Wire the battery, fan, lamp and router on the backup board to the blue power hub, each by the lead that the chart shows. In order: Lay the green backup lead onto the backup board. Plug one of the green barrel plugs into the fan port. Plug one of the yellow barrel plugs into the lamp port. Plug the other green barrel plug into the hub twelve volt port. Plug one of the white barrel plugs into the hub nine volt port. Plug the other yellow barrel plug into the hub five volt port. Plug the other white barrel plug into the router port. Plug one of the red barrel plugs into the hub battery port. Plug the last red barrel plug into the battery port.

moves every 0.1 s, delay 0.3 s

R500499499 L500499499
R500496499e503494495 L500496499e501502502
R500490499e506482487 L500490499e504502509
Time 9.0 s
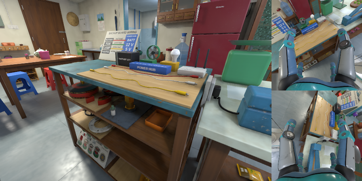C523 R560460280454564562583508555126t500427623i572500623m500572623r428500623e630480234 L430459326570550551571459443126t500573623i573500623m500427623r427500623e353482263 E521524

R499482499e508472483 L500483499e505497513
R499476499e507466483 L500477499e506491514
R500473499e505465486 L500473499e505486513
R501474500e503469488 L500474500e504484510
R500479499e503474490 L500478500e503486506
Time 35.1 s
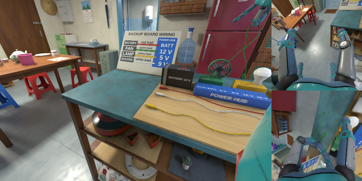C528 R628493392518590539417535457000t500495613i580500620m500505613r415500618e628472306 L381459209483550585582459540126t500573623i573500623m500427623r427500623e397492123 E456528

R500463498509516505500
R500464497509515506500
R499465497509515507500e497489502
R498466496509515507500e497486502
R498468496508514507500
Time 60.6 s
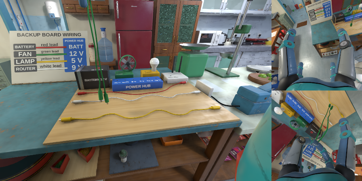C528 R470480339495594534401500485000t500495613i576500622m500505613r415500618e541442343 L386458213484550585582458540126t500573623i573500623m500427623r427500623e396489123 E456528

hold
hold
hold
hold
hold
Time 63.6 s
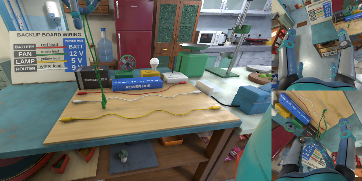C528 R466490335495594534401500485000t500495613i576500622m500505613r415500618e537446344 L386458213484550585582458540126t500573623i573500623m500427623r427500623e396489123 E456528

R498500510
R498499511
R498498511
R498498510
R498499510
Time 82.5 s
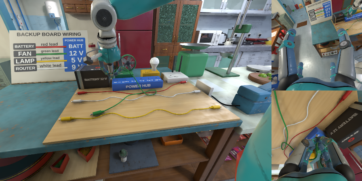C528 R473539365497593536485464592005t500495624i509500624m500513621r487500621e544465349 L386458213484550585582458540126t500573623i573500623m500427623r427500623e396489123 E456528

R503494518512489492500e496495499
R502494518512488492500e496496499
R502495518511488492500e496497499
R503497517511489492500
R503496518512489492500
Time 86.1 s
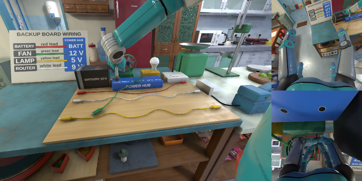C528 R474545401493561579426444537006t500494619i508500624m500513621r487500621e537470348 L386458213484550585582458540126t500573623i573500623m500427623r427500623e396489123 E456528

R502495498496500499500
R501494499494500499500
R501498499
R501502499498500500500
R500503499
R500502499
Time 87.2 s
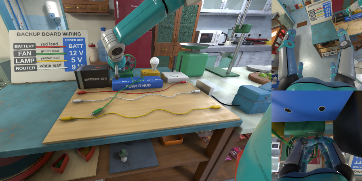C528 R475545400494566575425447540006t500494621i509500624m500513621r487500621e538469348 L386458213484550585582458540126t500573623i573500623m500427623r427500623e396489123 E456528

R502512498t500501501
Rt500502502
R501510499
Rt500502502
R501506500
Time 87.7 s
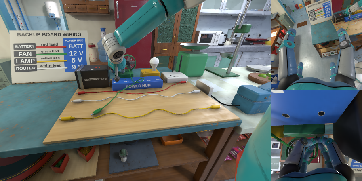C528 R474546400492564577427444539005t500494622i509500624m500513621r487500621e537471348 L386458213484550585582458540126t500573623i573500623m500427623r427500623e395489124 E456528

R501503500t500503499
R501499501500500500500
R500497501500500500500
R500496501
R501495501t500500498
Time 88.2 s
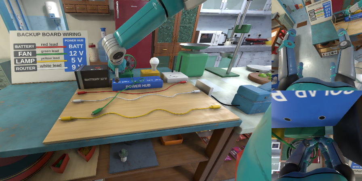C528 R475547400493564576426445539005t500495624i509500624m500514622r487500621e538471348 L386458213484550585582458540126t500573623i573500623m500427623r427500623e395489124 E456528

Rt500500497
Rt500500495
hold
Rt500501498
R500496499t500490503i508500499m500482490r517500490
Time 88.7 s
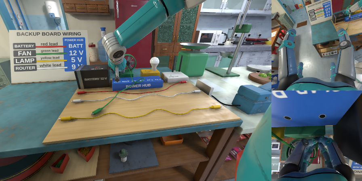C528 R475547400493565576426446540006t500494623i509500624m500513621r487500621e538471348 L386457213484550585582458540126t500573623i573500623m500427623r427500623e396489123 E456528

Rt500482503i518500498m500512502r488500502
Rt500484503i518500498m500514502r486500502
Ri511500500m500516502r484500502
Rt500496501i504500501m500510501r487500502
Rm500501500
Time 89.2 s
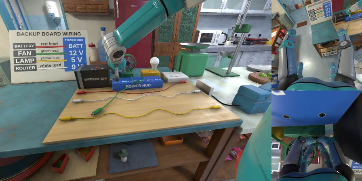C528 R475546400493565576426445539015t500486622i514500623m500514622r486500622e538471348 L386457213484550585582458540126t500573623i573500623m500427623r427500623e396489123 E456528

Rm500497500
R502500500t500497501i501500502m500496500r492500502
R502499500
R502499499t500496501i502500501
R502498497i502500501r494500502
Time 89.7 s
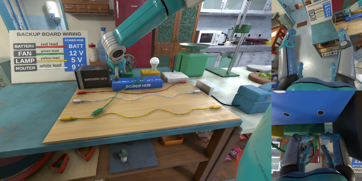C528 R474545400493564576426445539034t500478623i523500622m500526623r475500622e538470348 L386458213484550585582458540126t500573623i573500623m500427623r427500623e396489124 E456528

R502497493
R501497489i501500500r497500502
R501495485i500500499r500500501e501493500
R501493481t500501500r502500500
R502492477r506500499
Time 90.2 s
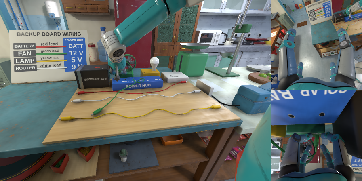C528 R475545397493564576426445539035t500475623i524500624m500524623r470500624e539470348 L386458213484550585582458540126t500573623i573500623m500427623r427500623e396489123 E456528

R502491477r506500498
R502492481t500501500
R501494487
R501496493
Rr501500500
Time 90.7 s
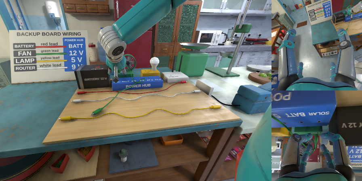C528 R476541387493564576426445539035t500476623i524500623m500524623r474500624e540466348 L386457213484550585582458540126t500573623i573500623m500427623r427500623e395489123 E456528

hold
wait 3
R499499500
hold
hold
hold
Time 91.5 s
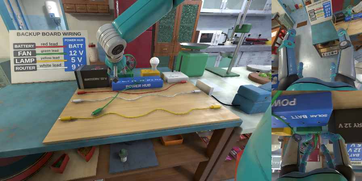C528 R476540384493564576426445539034t500476623i524500623m500524623r476500623e540465348 L386457213484550585582458540126t500573623i573500623m500427623r427500623e396489123 E456528

R500498496499501501500
R498496492498503502500
R496494487496506504500
R494493482494509506500
R492492477492511508500e492496498
R491492475490512508500e492496498
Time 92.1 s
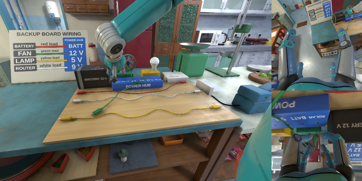C528 R475540383493565575428445542034t500476623i524500623m500524623r476500623e540465348 L386457213484550585582458540126t500573623i573500623m500427623r427500623e396489123 E456528

R490492474490513508500e492498498
R490493474490513509500e492499498
R490494475490513509500
R491495476490513509500
R491496476490513508500
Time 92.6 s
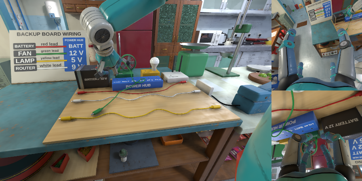C528 R471537371498576565446444563034t500476623i524500623m500524623r476500623e536464347 L386457213484550585582458540126t500573623i573500623m500427623r427500623e396489123 E456528

R491497477490512508500
R490498478490512509500
R490499478490513509500
R490500478490513509500
R490501479490513509500
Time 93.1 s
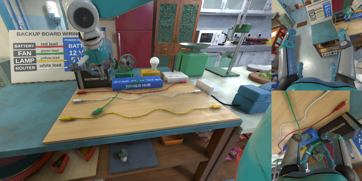C528 R466535357499587550473452583034t500476623i524500623m500524623r476500623e533464347 L386457213484550585582458540126t500573623i573500623m500427623r427500623e396488123 E456528

R491502480490513508500
R491503481491513508500e496505499
R490504481491512509500
R490505481490512509500
R490506482490513509500
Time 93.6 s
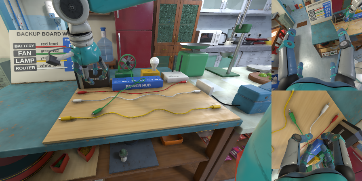C528 R460536345495594533502467594034t500476623i524500623m500524623r476500623e531468346 L386457213484550585582458540126t500573623i573500623m500427623r427500623e395488123 E456528

R490507483490513509500
R490508483490513509500
R490509483490512509500
R490510484490512509500
R490511485490513508500
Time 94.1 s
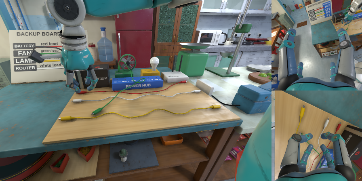C528 R454540335485597518529487595034t500476623i524500623m500524623r476500623e530473346 L386457213484550585582458540126t500573623i573500623m500427623r427500623e396488123 E456528

R490511485491513508500
R491512486491512509500
R491512487491511508500e502514498
R493511490493510507500
R495507493495507505500
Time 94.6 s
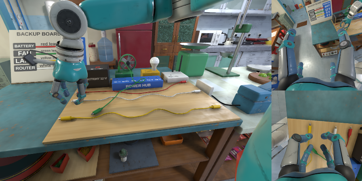C528 R448546326473596505552510585034t500476623i524500623m500524623r476500623e531482345 L386457213484550585582458540126t500573623i573500623m500427623r427500623e396488123 E456528

R497504495497504503500
hold
hold
hold
R500502499500499500500
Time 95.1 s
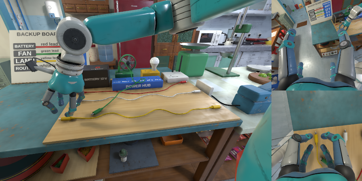C528 R444551321462593499562526574034t500476623i524500623m500524623r476500623e532489344 L386458213484550585582458540126t500573623i573500623m500427623r427500623e396489123 E456528

R499507499500497500500
R497512498500496500500
R497514498500496500500
R498514499500497500500
R499511499
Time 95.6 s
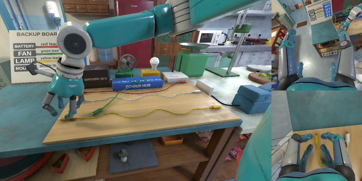C528 R443554321462593498561527575034t500476623i524500623m500524623r476500623e532490344 L386458213484550585582458540126t500573623i573500623m500427623r427500623e396489123 E456528

R500506499
R501506500
Rr498500501
Rm500503501
Rr496500502
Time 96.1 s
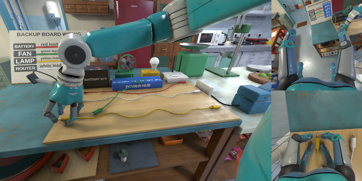C528 R442559320462592496558527577032t500476623i524500623m500522622r478500622e530493343 L386457213484550585582458540126t500573623i573500623m500427623r427500623e395489124 E456528

Rm500504502
Rt500505500i496500500m500499502r500500502
R500503500t500513499i488500500m500491501r509500501
R500502500m500490501
R500501500t500507500i488500500m500490501r510500501
Rt500505500i494500499m500503500r497500500
Rt500504498i493500496m500492496r508500496
Rt500515491i479500485m500476485r523500485
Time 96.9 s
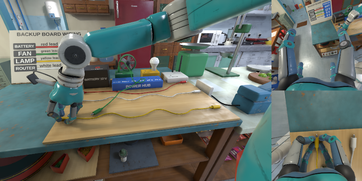C528 R442559320462593496558527577015t500487623i515500624m500516623r484500623e530493343 L386458213484550585582458540126t500573623i573500623m500427623r427500623e395489123 E456528

Rt500522483i468500473m500464473r536500473
R501501500500500500500t500525480i464500467m500462468r538500468
Ri464500466
Ri468500470m500464468
Rt500516487i471500473r537500467
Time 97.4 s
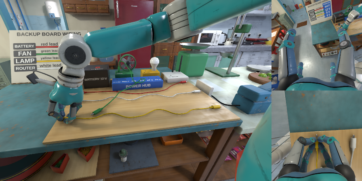C528 R442559320462592496558527577009t500491622i511500622m500513622r487500622e530493343 L386457213484550585582458540126t500573623i573500623m500427623r427500623e396489123 E456528

hold
hold
Rt500509494i483500488m500479486r522500486
R501504499t500500499i499500500m500500501r501500500
Rt500498500i501500500m500502500r499500500
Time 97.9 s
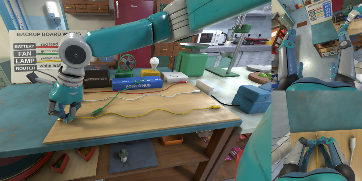C528 R442558320461592496557527577002t500497617i506500619m500512622r487500622e530493343 L386457213484550585582458540126t500573623i573500623m500427623r427500623e395489124 E456528

Rt500497500i502500500m500502500r498500500
Rm500501499r498500499
R501503500t500499500
Rm500501500
Rm500501500
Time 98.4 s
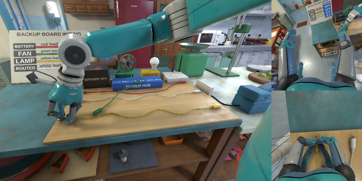C528 R442559320461592496557527577008t500494618i509500619m500515623r484500623e530493343 L386458213484550585582458540126t500573623i573500623m500427623r427500623e396489123 E456528

Rt500497502i505500503m500502501r497500501
Rt500494506i503500504
Ri505500504
Rt500496505i505500502
Rt500499500i493500497m500491496r508500497
Rt500502498i492500496
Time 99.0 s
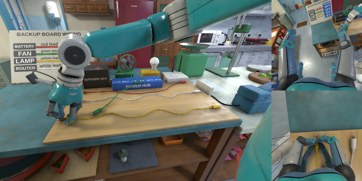C528 R441559320462592496557527577011t500492619i513500622m500517623r481500623e530494343 L386457213484550585582458540126t500573623i573500623m500427623r427500623e395489124 E456528

Rt500503498i491500496m500491497r508500498
Rt500504498i491500496
Rt500505498i490500496m500491497r509500497
Rt500506497i489500494m500489495r510500496
Rt500507496i487500493m500488494r511499495
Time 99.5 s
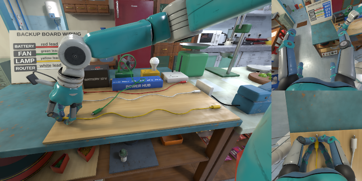C528 R442559320462592496558527577012t500489622i513500622m500515622r484500622e530494343 L386457213484550585582458540126t500573623i573500623m500427623r427500623e395489123 E456528

Rt500508496i486499492m500487493r512499494
Ri485499492m500486493r513499494
Rt500509495i484499491m500485492r515499493
Rt500506501i492500500
Rt500509501
hold
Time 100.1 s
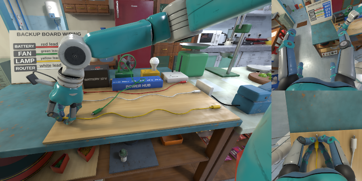C528 R442559320462592496557527577011t500489622i512500622m500514622r484500622e530494343 L386457213484550585582458540126t500573623i573500623m500427623r427500623e395489123 E456528

Ri491500499
Rt500508497i490500497m499484492
Rt500508496r513501493
hold
hold
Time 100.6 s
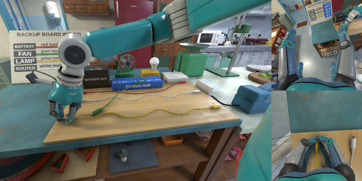C528 R441558320461592496557528577009t500491625i511500626m500514622r486500622e530493343 L386457213484550585582458540126t500573623i573500623m500427623r427500623e395489124 E456528

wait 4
R501504501
R501502501
R501498501
R502493502
R506485506502498498500
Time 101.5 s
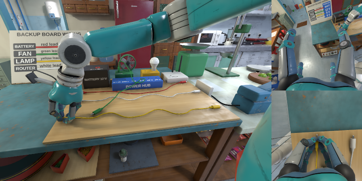C528 R441558320461592496557528577009t500492625i511500626m500514623r486500622e530493343 L386457213484550585582458540126t500573623i573500623m500427623r427500623e395489124 E456528

R509478510504495496500t500506498i493500497e502480506
R514475515506493494500e504475507
R518474520508491492500
R521474524509489491500
R523474526509488490500m500485492
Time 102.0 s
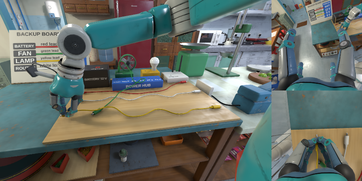C528 R444553322465593497556523580005t500495624i508500625m500514622r486500622e531488344 L386457213484550585582458540126t500573623i573500623m500427623r427500623e395488123 E456528

R524476526510488489500
R524478526510488490500
R523481526510488490500
R523482527510489490500
R523484526510489490500e509482502
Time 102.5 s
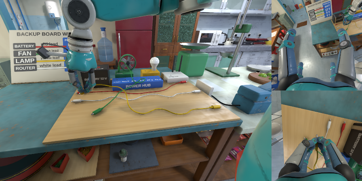C528 R456540336480598508540500592005t500495625i508500625m500514623r486500622e536475347 L386457213484550585582458540126t500573623i573500623m500427623r427500623e396489123 E456528

R524485526510488489500e511482501
R524487526510488489500
R524489526510488490500
R524491526510488490500
R524492526510488490500
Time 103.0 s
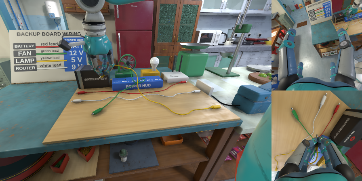C528 R469531351495597524516477596005t500495625i508500625m500514623r486500622e542466349 L386457213484550585582458540126t500573623i573500623m500427623r427500623e396489123 E456528

R523494526510489490500
R524496526510489490500
R524497526510488490500e515494500
R525499526510488490500e514493499
R524501526510488490500
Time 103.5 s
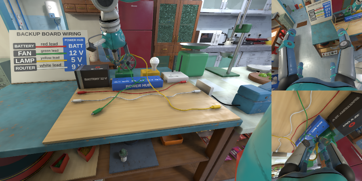C528 R482527366506591542489459590005t500495625i508500625m500514623r486500622e549461349 L386457213484550585582458540126t500573623i573500623m500427623r427500623e395488123 E456528

R524503525510488490500
R524504526510488490500
R525506526510488490500
R525508526510488490500
R524509525510489490500
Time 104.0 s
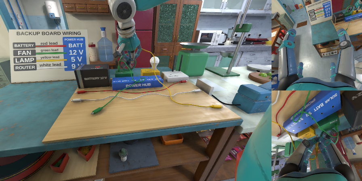C528 R495526381510579560460448576005t500495625i508500625m500514623r486500622e558458349 L386457213484550585582458540126t500573623i573500623m500427623r427500623e395488123 E456528

R522509522509490491500
R518508519507491493500e510502499
R513505513505494495500e507499499
R508503508504496497500
R504502504
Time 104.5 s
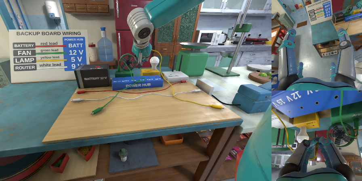C528 R507531396509565575436446554005t500495625i508500625m500514623r486500622e566461348 L386457213484550585582458540126t500573623i573500623m500427623r427500623e395488123 E456528

hold
hold
R500498499
hold
hold
